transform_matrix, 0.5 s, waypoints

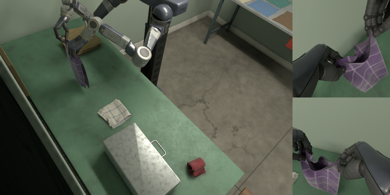R 588 -86 1157, 7 59 -81, 100 -1 8, 0, tips 16 47 121, 22 60 125, 4 53 123, -13 52 122, -27 54 110. L 591 43 1143, 7 -6 -100, -97 25 -8, 0, tips 18 -47 122, 23 -60 126, 4 -53 124, -12 -52 122, -28 -53 109. Base. Camera 946 981 2041, -44 -40 -80, -76 64 10
right matrix: -0.035 0.997 0.072 0.588 0.810 -0.014 0.586 -0.086 0.585 0.078 -0.807 1.157; gripper: 0.000; thumb: 0.016 0.047 0.121; index: 0.022 0.060 0.125; middle: 0.004 0.053 0.123; ring: -0.013 0.052 0.122; little: -0.027 0.054 0.110
left matrix: -0.251 -0.966 0.066 0.591 -0.967 0.248 -0.060 0.043 0.042 -0.078 -0.996 1.143; gripper: 0.000; thumb: 0.018 -0.047 0.122; index: 0.023 -0.060 0.126; middle: 0.004 -0.053 0.124; ring: -0.012 -0.052 0.122; little: -0.028 -0.053 0.109
base: 0.000 0.000 0.000

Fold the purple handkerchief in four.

right matrix: -0.078 0.993 0.090 0.598 0.809 0.011 0.588 -0.090 0.583 0.119 -0.804 1.154; thumb: 0.016 0.050 0.119; index: 0.021 0.052 0.123
left matrix: -0.231 -0.968 0.097 0.601 -0.972 0.226 -0.058 0.048 0.034 -0.108 -0.994 1.134; thumb: 0.019 -0.068 0.111; index: 0.020 -0.041 0.118; middle: 0.004 -0.050 0.122
